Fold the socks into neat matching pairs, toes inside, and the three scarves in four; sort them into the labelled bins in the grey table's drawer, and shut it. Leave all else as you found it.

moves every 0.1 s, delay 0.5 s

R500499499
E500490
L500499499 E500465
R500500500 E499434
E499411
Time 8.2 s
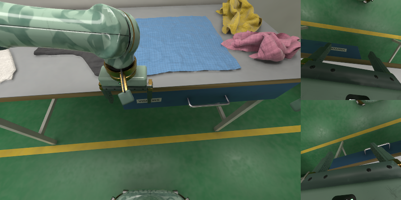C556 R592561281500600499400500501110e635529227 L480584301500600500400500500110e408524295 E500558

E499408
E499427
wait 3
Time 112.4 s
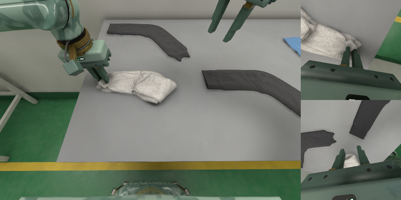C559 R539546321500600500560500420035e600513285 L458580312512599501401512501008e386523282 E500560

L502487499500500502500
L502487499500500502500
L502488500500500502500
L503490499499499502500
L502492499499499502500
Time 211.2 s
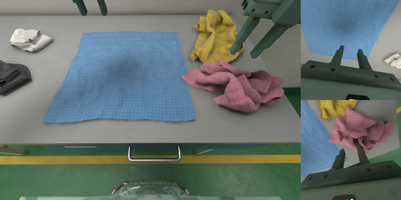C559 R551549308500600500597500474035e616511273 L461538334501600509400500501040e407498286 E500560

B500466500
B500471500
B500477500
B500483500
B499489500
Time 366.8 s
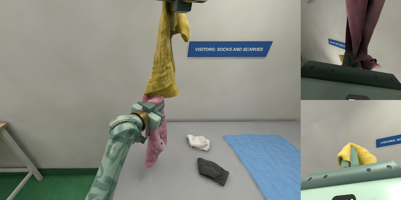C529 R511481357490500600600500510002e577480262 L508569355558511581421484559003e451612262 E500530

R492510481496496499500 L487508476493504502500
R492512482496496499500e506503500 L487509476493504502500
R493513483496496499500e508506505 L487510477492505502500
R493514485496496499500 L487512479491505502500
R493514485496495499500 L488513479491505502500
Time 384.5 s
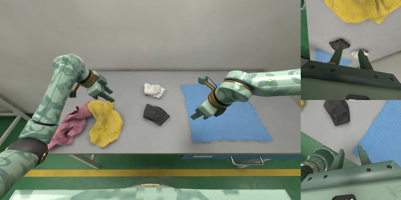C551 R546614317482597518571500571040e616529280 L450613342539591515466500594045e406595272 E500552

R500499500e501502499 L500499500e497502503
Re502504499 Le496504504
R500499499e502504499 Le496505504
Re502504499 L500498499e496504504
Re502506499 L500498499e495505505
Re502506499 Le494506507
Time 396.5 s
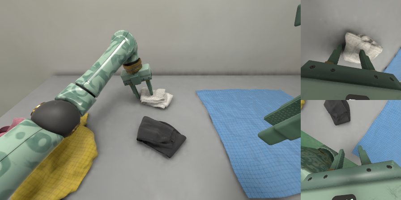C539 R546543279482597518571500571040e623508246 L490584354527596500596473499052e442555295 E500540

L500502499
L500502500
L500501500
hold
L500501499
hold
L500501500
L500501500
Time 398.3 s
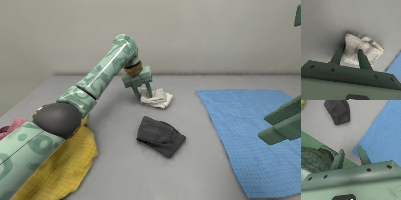C539 R546543279482597518571500571040e623508246 L491586354528596500596472499036e443556294 E500540

L502502500500500501496
hold
L502502499500500501495
hold
L501503500
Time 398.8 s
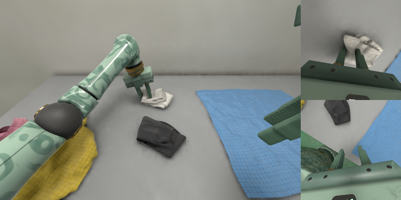C539 R546543279482597518571500571040e623508246 L492586354528596500596472499027e443556294 E500540

hold
hold
L501503499500500500481
hold
hold
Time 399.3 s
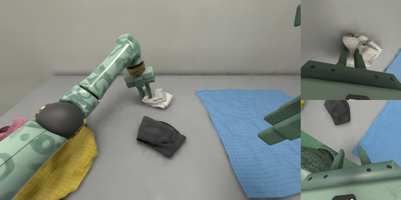C539 R546543279482597518571500571040e623508246 L493586354527596500596473499019e444556294 E500540

hold
hold
hold
hold
hold
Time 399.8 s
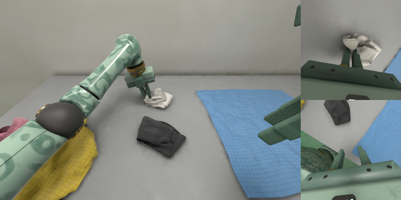C539 R546543279482597518571500571040e623508246 L493586354528596500596472499007e444556294 E500540

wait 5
L501496500
L502492500
L504488499
L505482499
L505479499
L505478499499499500500
L505477499500498501500
L507476498501496502500
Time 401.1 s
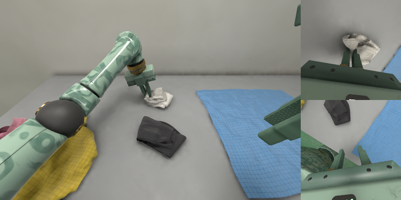C539 R546543279482597518571500571040e623508245 L494583354527596500596473499007e445553294 E500540

L507475496502495502500
L506475495502495502500
L503476494501495502500
L501478493501494502500
L500479491501493502500
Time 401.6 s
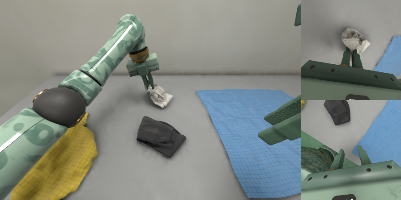C539 R546543279482597518571500571040e623508246 L497571354526597501597474503007e449544295 E500540

L498480490500492502500
L497482490500493502500
L498483489500494502500
L497486489500494502500e487487500
L496489491500495502500e488487500
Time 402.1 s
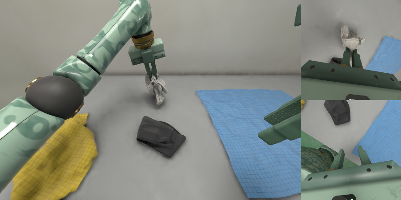C539 R546543279482597518571500571040e623508246 L499558350522597507597478513007e449538295 E500540

L498493495500497501500
L500497498
hold
hold
hold
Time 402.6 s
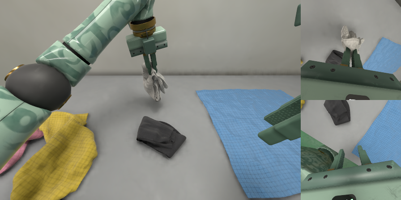C539 R546543279482597518571500571040e623508246 L497550345517598510595481524007e443532296 E500540

hold
hold
hold
R499500500500501499500 L493497498500497500500
R497501502499503499500e496499508 L485495498499494500500
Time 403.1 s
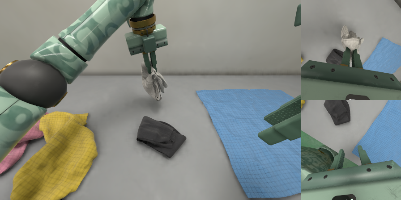C539 R546543279482597518571500571040e623508246 L497550345517598510595481525007e443531295 E500540

R495502503498504499500e495500511 L480493498499492500500
R495503503498504498504e494499512 L479493497499491500500
R494503503499504498500e494498512 L477492496499491500500
R493503504498504498500e492497513 L475492495498490501500e474486496
R492504505498504498500e490497515 L474492494498489501500e473485495
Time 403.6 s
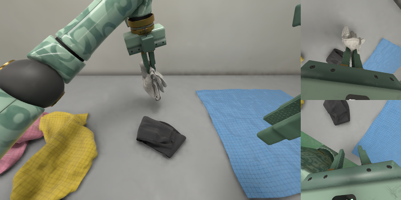C539 R545544280483597518572500569040e622508247 L494549345516598510594481529007e440531296 E500540

R491505505498505498505e489498516 L473493495498489500500
R489505506498506498500e488499518 L472492494498488500500
R488505507498506498500e486501521 L471493493498487501500
R487505507498505498500 L470493493498487501500
R486506508497505498505 L470494493498487500500
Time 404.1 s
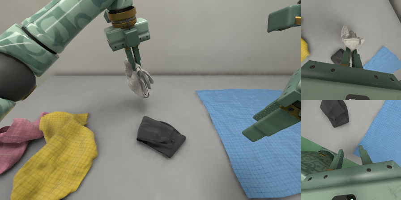C539 R542546282488598516577499563044e618506254 L481545343514598511587483546007e427526294 E500540

R485507508497506497500 L470496492498487500500
R484506509498507497500 L469497491498486501500
R483506510498509497500 L469497490498486501500
R482507510499510496500 L469499490499486501500
R479507512499511495500 L469500490499486501500
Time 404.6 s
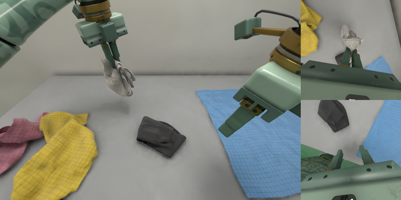C539 R535549287493599512584499555054e609506265 L465542339511599511573485566007e412522290 E500540

R477507513499512495500 L469499488498486501500
R476508513499512496500 L469498487498486501500
R475508513499512496500 L470499486499486501500
R475508513499511496500 L472499487499486501500
R475508513499511496500 L474499488499486501500
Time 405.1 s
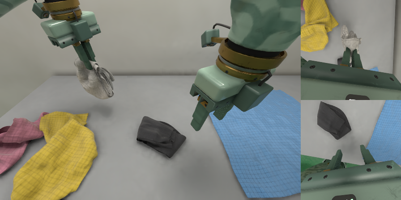C539 R525553293503600509592494539054e595502275 L448541334507599511553487584007e398519283 E500540

R476510512499511496500 L477499488499487501500
R476510511499510496500 L478499489499488501500
R477511510499510496500 L480499490499489501500
R479512509500510496500 L483499492499491500500
R481513509500510496500 L486499493499493500500e492495488
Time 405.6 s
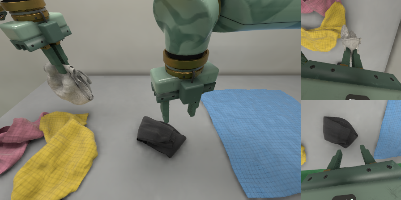C539 R511558300513599505597486518054e576501284 L432541327503599510529490595007e386516273 E500540

R481513508499510497500 L487499493500493500500
R483514507499509497500 L488499493500494500500
R484513506500508497500 L490499494500495499500
R485512505500507497500 L492499495500495499500
R488511505499505498500 L493499496500495500500
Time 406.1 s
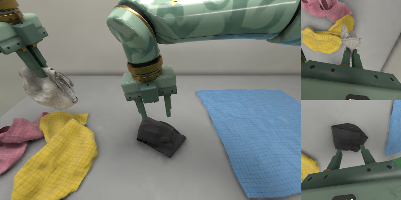C539 R499564306522598500598478498054e558504288 L422541322500600509511492599007e380514266 E500540

R493506503500503499500 L496499497
hold
hold
hold
hold
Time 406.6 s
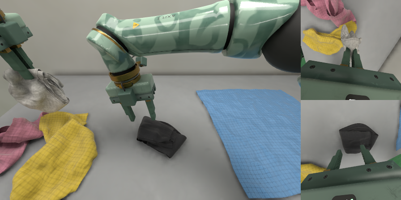C539 R491571310527596495595472484054e544510289 L416541320500600509501491600007e376514261 E500540

hold
hold
hold
hold
hold
hold
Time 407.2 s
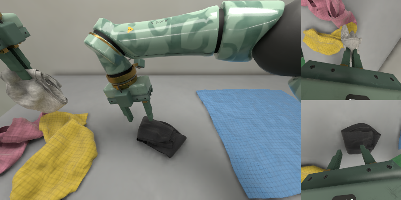C539 R490572310528596495595472483054e544510289 L416541319500600509501491600007e376514261 E500540

hold
hold
R501504499
R503509499
R504512499
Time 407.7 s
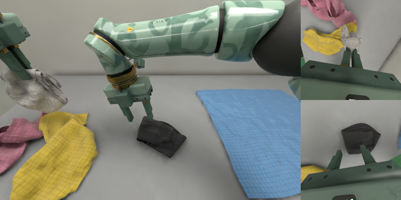C539 R490572310527596495595472483054e544510289 L416541319500600509501491600007e376514261 E500540

R504514499
R503515499
R504515498500501501500
R504512499
R503510499
R501505499
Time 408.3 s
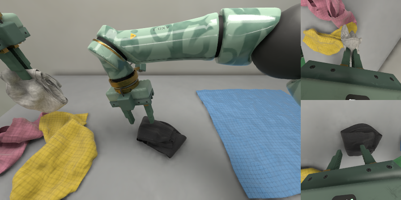C539 R491576310527596495595472484054e545513291 L416541319500600509501491600007e376514261 E500540

hold
hold
R500500499
R500501499
R500501499
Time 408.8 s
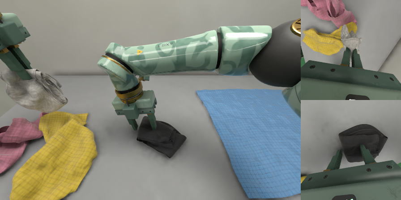C539 R493584310527596495595473483054e547517292 L416541319500600509501491600007e376514261 E500540

R500502499
R500502499
R500502500
R500502500
hold
R501501499
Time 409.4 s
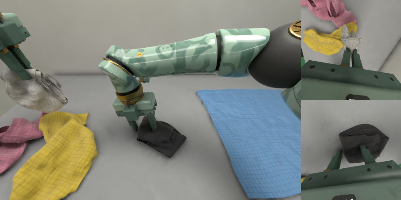C539 R493584310527596495595473483054e547517292 L416541319500600509501491600007e376514261 E500540

R501502499
R500502499500500500495
R501501499
R502501499500500500494
R503501499
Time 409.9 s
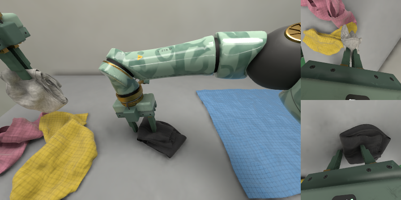C539 R493585310527596495595473483054e547518293 L416541319500600509501491600007e376514261 E500540

R503501499500500500491
R503501499500500500490
R503501499500500500497
R503501499
R503501500500500500494
